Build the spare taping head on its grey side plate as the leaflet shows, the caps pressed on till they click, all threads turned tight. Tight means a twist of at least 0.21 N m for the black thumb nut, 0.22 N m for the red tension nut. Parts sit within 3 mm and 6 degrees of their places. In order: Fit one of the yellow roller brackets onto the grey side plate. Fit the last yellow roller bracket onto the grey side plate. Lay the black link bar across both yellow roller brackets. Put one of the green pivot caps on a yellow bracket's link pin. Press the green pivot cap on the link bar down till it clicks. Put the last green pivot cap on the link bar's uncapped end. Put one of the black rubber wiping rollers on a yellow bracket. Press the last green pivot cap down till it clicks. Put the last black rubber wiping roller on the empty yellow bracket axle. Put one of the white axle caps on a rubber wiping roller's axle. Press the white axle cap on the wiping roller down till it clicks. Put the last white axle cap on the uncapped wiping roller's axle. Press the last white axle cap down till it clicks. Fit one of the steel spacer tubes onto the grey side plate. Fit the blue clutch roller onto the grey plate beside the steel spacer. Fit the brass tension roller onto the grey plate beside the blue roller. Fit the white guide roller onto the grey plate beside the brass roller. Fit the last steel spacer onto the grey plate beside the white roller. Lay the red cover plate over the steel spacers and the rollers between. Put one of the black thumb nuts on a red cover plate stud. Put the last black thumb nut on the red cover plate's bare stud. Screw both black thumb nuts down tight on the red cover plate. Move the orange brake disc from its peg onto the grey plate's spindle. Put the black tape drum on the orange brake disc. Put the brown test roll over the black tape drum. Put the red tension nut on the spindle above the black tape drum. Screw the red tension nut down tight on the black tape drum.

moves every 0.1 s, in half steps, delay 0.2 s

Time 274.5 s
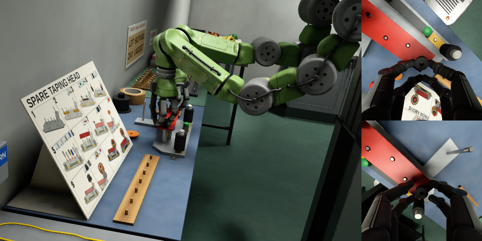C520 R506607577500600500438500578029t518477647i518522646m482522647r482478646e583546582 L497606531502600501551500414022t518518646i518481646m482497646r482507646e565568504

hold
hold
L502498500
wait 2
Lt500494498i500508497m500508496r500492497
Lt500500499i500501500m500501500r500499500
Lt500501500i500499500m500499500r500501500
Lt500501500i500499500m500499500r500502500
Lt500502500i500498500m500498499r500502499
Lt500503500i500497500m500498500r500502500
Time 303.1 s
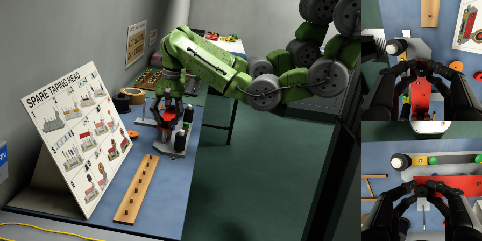C520 R506607577500600500498500400019t518483647i518518647m482518646r482482647e581564582 L501607533500600500400500502020t518518647i518482646m482482647r482518646e570564504

R502498500500390500500 L502498500500392500500
R502498500500392500500 L502498500500394500500
R502500500500392500500 L502498500500392500500
R502498500500392502500 L502498500500392500500
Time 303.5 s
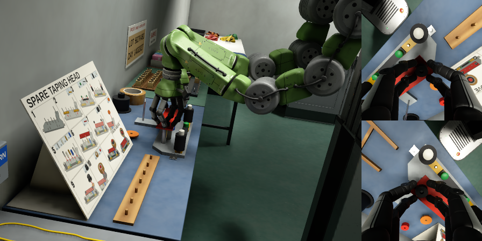C520 R506607577500600500572500430019t518483647i518518647m482518646r482482647e582561582 L501607533500600500430500428020t518518647i518482646m482482647r482517646e569566504

R502498500500390502500 L502498500502392500500
R502498500500392500500 L504498497500392500500
R502498500500392500500 L504498497500392500500
R502498500500390500500 L502500500500392500500
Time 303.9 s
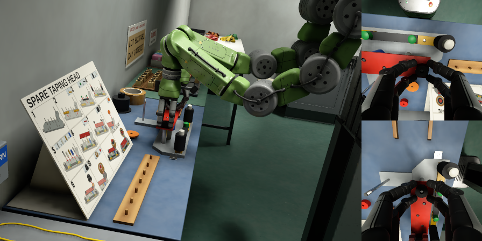C520 R506607577500600500600500505019t518483647i518518647m482518646r482482647e582558582 L501607533500600500504500400020t518518647i518482646m482482647r482517646e569569505

R504498499500392500500 L500498500500392500500
R502498500500392502500 L502498500500392500500
R502498500500390500500 L504498499500394500500
R504498499500390500500 L504498499502392500500
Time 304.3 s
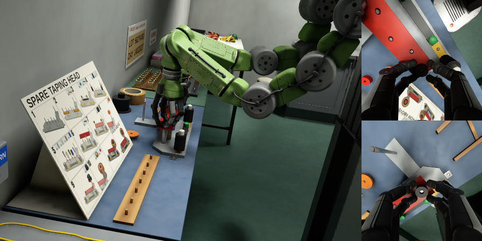C520 R506607577500600500572500570019t518483647i518518647m482518646r482482647e583554582 L501607533500600500569500428020t518518647i518482646m482482647r482517646e568570505

R502498500498392500500 L502498500500392500500
R502500500500392500500e500452500 L502498498500392500500
R502498500500398502500 L502498500500400500500
R504498497500436500500 L502496500500436502500
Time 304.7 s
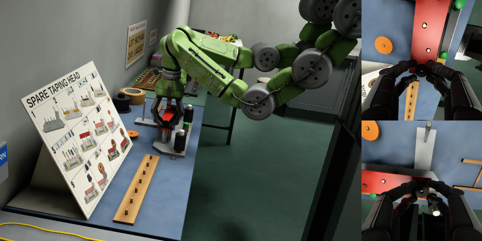C520 R506607577500600500488500599019t518483647i518518647m482518646r482482647e583551582 L501607533500600500599500510020t518518647i518482646m482482647r482517646e568571505

R502498500500478500500 L504498499
R502498500 L504498499500498500500
hold
hold
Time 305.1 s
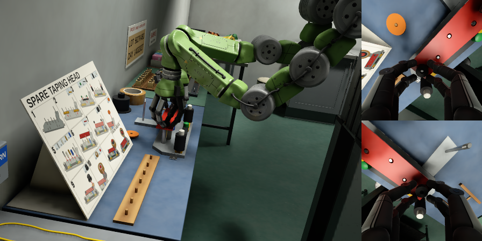C520 R506607577500600500442500582019t518483647i518518647m482518646r482482647e584545582 L501607533500600500583500556020t518518647i518482646m482482647r482517646e568572505

R502500500t500503500i500497500m500498500r500503500 L502500498t500497500i500502500m500503500r500498500
R502502500500502500500t500505500i500495500m500495500r500505500 L502502498t500495500i500505500m500506500r500496500
Rt500505500i500495500r500505500 L502500498500502500500t500495500
Rt500505500i500494500m500495500r500505500 Lt500495500i500505500m500506500r500496500
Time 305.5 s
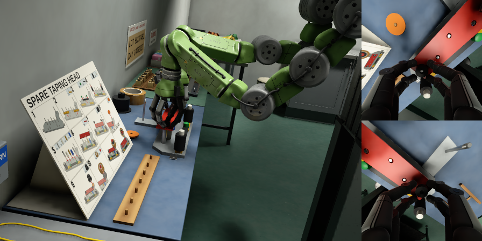C520 R506607577500600500442500582018t518483647i518517647m482517646r482483647e584545582 L501607533500600500583500555019t518517647i518482646m482483647r482517646e568572505

Rt500505500i500494500m500495500r500505500 Lt500495500i500505500m500506500r500496500
Rt500505500i500494500m500495500r500505500 Lt500495500i500505500m500506500r500496500
Rt500505500i500494500m500495500r500505500 Lt500500499i500505500m500506500r500496500
R502498500500508500500t500499500i500499499m500495500r500506500 L502498500500506500500t500501499i500505500m500501499r500496500
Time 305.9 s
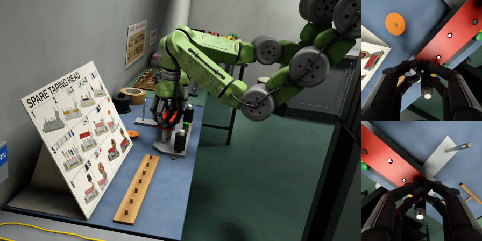C520 R506607577500600500443500582005t518490647i518511647m482512646r482488647e584545582 L501607533500600500584500555007t518511647i518488646m482489647r482513646e568572505

R502498500500546500500t500499500m500495500 L502498500500544500500i500505500r500498500
R502500500500586500500t500506497i500491496m500493497r500508496 L504498499500586500500t500493498i500506497m500508496r500494497
R502500500500604500500t500512495i500484493m500487493r500513493 L504498499500606500500t500489496i500513493m500515493r500487493
R502498500500606500500t500516493i500478490m500481489r500519489 L504498499500608500500t500485494i500518489m500520490r500481490
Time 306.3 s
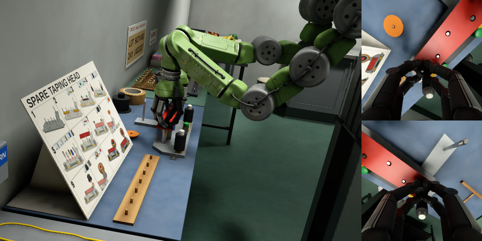C520 R506607577500600500456500590003t518490647i518509647m482508647r482492648e583546582 L501607533500600500590500543004t519512646i518492647m482492647r482511647e567572505

R502498500500608500500i500482491r500518490 L502498500500608500500m500518491
R502496500500608500500i500482490 L504496499500608500500r500486493
R502496500502608500500 L504496497500608500500
R502496500502608500500 L504496497500608500500i500516492
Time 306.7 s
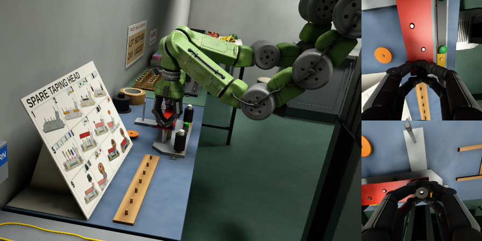C520 R506607577500600499523500597000t519494646i518505646m482506646r482495646e583550582 L501607533500600500597500474000t519504644i518495645m482499644r482505644e568571505

R502496500500608500500 L504496497500608500500m500515492
R502496500500608500500 L502496498502608500500
R502496500500608500500 L502496498502608500500
R502496500502608500500 L504496497500608502500
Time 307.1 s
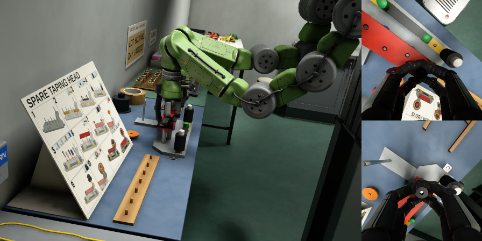C520 R506607577500600499591500541000t519494646i518505646m482506646r482495646e583554582 L501607533500600500538500408000t519502644i518495645m482499644r482505644e568570505

R502496500500608500500 L502496498500608502500
R502496500500608500500 L501496496500608500500
R502496500500608500500 L501496496498608500500
R502496500500608500500 L501496496498608502500
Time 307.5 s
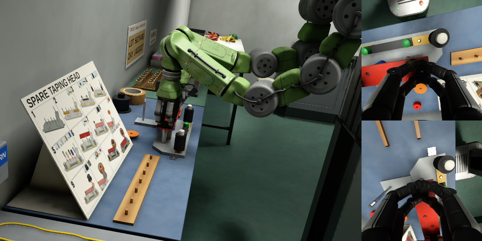C520 R506607577500600500592500461000t519494646i518505646m482506646r482495646e583557582 L501607533500600501459501409000t519502644i518496645m482499644r482505644e569568505

R502496500500608500500 L501496496500608502500t499493497r500485493
R502496500500608500500 L499496496500608500500
R502496500500608500500 L500496498500608500500
R502496500500608500500 L500496498500608502500i500517491m500515492r500484492
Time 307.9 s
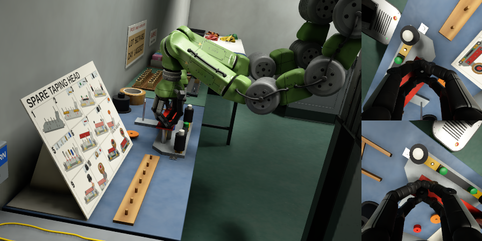C520 R506607577500600500535500406000t519494646i518505646m482506646r482495645e582561582 L501607533500600500405500468000t519502644i518496645m482500644r482506644e570566504

R502496500500608500500 L500496498500608502500t499493496
R502496500500608500500 L500496498500608502500
R502496500500608500500 L500496498500608502500
R502496500500608500500 L500496498500608502500t499492496
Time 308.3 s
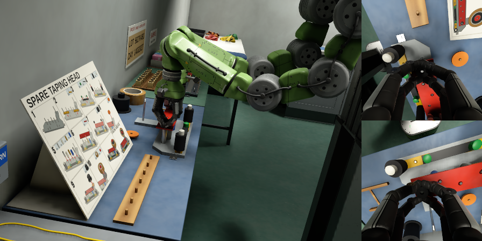C520 R506607577500600500465500406000t519494646i518505646m482506646r482495645e581564582 L501607533500600500407500537000t519502644i518495645m482500644r482505645e570563504

R502496500500608500500 L500496500500608500500
R502496500500608500500 L500496500498608500500
R502496500500610500500 L500496500500608502500
R502496500500610500500 L500496500500608502500i500518491m500516492
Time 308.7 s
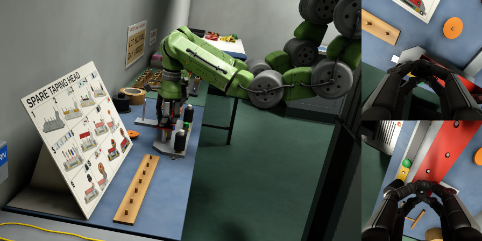C520 R506607577500600500405500470000t519494646i518505646m482506646r482495645e580567582 L501607533501600500473500596000t519501644i518495645m482500644r482506645e571560504

R502496500500608500500 L502496500500608502500
R502496500500600500500 L502496500500600500500
R502496500500562500500 L502496500500564500500m500516491
R502496500500522500500t500511494i500484492m500485492r500514492
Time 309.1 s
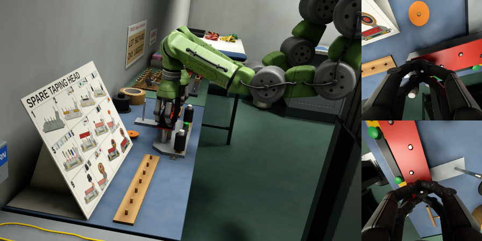C520 R506607577500600500413500550000t519494646i518505646m482506646r482495645e579570582 L501607533500600500552500586000t519502644i518496646m482500645r482506645e572557503

Rt500513494i500483491m500483491r500516492 Lr500482491
Rt500511494i500484492m500485492r500514492 Li500518490
Rt500510496i500486494m500487494r500512494
Rt500511494i500484492m500485492r500514492
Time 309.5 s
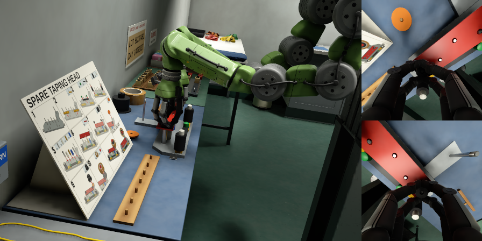C520 R506607577501600499431501572000t519494646i518505646m482506646r482495646e579570582 L501607533500600500574500568000t519502644i518496646m482500645r482506645e572556503

Rt500513494i500482491m500483491r500516491 L502496502t499495498i500512494m500510495r500488495
Rt499514493i500482490m500482490r500517491
Rt499512494i500483491m500484492r500515492 Li500513493m500511494r500487494
Rt499509496i500487494m500488494r500512495 Lt499493497i500515492m500513493r500485493
Lt499492496i500517491m500515492r500483492
Lt499491495i500518490m500516491r500482491
R502494500t500505498i500495498m500494498r500505498 Lt499494496i500515492m500512492r500486492
R502492500500498500500t500499500i500502500m500501500r500499500 L502494502t499506499i500501497m500497498r500499497
Rt500494500i500507500m500506500r500493500e502488500 L502492502t499519501i500484500m500480501r500514500
Rt500489500i500512500m500512500r500487500 Lt499523502i500478501m500474502r500520501
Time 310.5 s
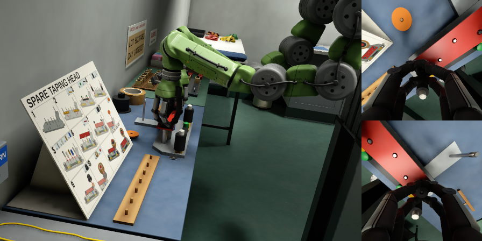C520 R506607577501600500430501572000t519493647i518505646m482507646r482495646e579570582 L501607533500600500573500568000t519502644i518496646m482500645r482506645e572556504

Rt500483500i500519500m500519500r500479500 L502492500t499522502i500477501m500473502r500522502
Rt500485500i500518500r500477499 L504498497500498500500t500510501i500488501r500513501
R502500500500476500500t500491500i500511500m500509500r500488500 L502500498500474500500t500503501m500494501r500504501
R502500500500432502500i500504500r500497500 L502500500500432500500t500499500i500500501m500501500
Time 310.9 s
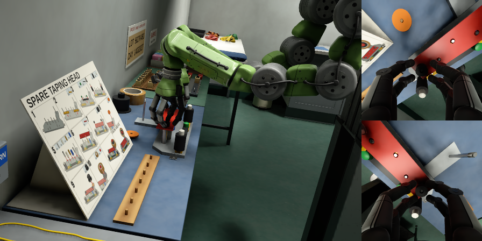C520 R506606577500600500430501571017t519483647i518516646m482517646r482483646e579569582 L501606533500600500573500568030t518524646i518478646m482478646r482522646e572555504

R502498500500402502500r500503501 L502500500500402500500i500501500
R504498499500394500500 L502498500500394500500t500499500m500502500
R504498499500394500500 L502498500500392500500
R502498500500394500500 L504498499500390500500
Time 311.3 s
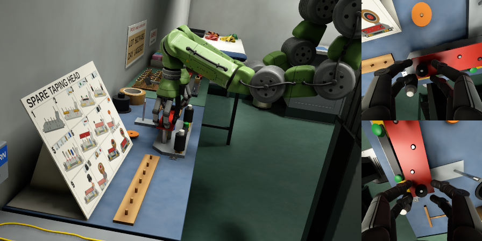C520 R506607577500600500403500525037t519474647i518526646m482526646r482473646e580569582 L501607533500600500528500596037t518526646i518473647m482473646r482526647e571557504

R502498500500394500500 L504498499500392500500
R502498500500392500500 L502500500500392500500
R502498500500392500500 L502500500500392500500
R502498500500394500500 L502498500500392500500
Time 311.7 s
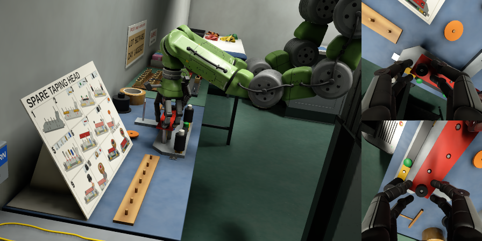C520 R506607577500600500415500448037t519474647i518526646m482526646r482474647e580566582 L501606533500600500448500586036t518526647i518474646m482474647r482526647e571560504

R502498500500394502500 L502498498500392500500
R504500499500394500500 L502498500500392500500
R502498500500392500500 L502498500500390500500
R502498500500392500500 L502498500500392500500
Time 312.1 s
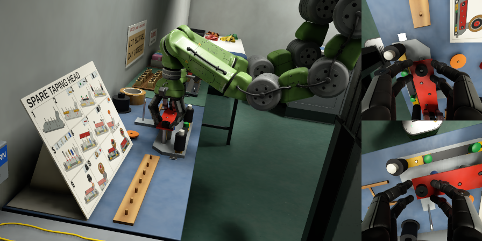C520 R506607577500600500479500402037t519474647i518526646m482526646r482474647e581563582 L501606533500600500402500521036t518526647i518474646m482474647r482526647e570563504

R502498498500392502500 L500500500500392500500
R499498494500392502500 L497498505500392500500
R499498492500394500500 L495498505500392500500
R500498490500394500500 L492498501500392500500
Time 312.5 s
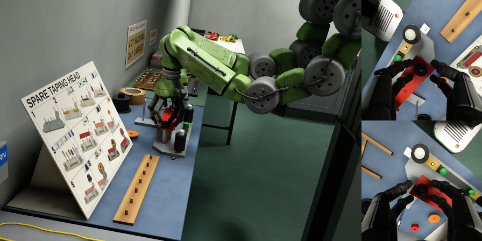C520 R506607577500600500557500418037t519474647i518526646m482526646r482474647e582561582 L501607533500600500418500443036t518526647i518474646m482474647r482526647e569566504

R504500489500394500500 L491498495500392500500
R508498488500392500500 L490498492500390500500
R512498490500392502500 L494498489500392500500
R517498491500394502500 L495498485500392500500
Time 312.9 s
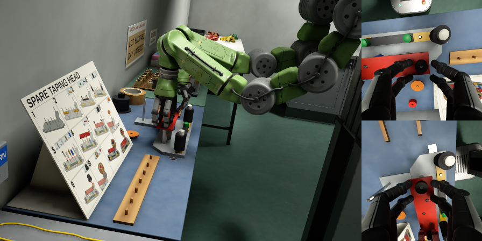C520 R506607574501600500599499484037t519474647i518526646m482526646r482474647e582557581 L498607533500600500486500401036t518526647i518474646m482474647r482526647e567567505

R517498495500418500500 L498498486500416500500
R508498499500460500500 L501498492500460500500
hold
L502498500
